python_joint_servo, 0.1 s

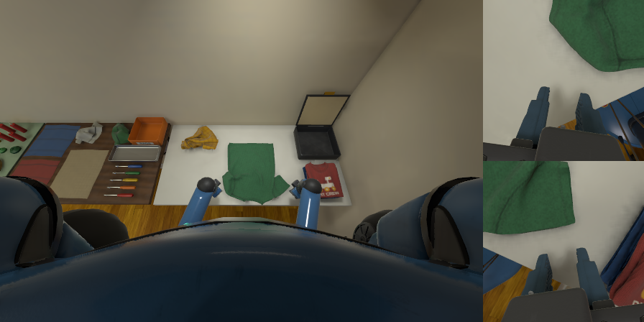R joints 19 -19 107 5 -74 -61, 357 -292 105, 25 0 -97, 64 -75 17, 32. L joints -17 -19 107 -5 -74 -24, 361 147 105, 25 1 -97, -65 -74 -17, 33. Torso joints 840. Base. Head 0 63. Camera 94 0 966, 45 0 -89, 0 -100 0
right.servo_j([0.328, -0.331, 1.866, 0.080, -1.292, -1.065])
right.gripper.move(0.032)
left.servo_j([-0.302, -0.324, 1.863, -0.083, -1.299, -0.426])
left.gripper.move(0.033)
torso.move(0.840)
base.move(0.000, 0.000, 0.000)
head.move(0.003, 1.098)

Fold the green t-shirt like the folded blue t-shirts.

right.servo_j([0.351, -0.280, 1.848, 0.075, -1.361, -0.985])
right.gripper.move(0.035)
left.servo_j([-0.242, -0.288, 1.857, -0.058, -1.359, -0.384])
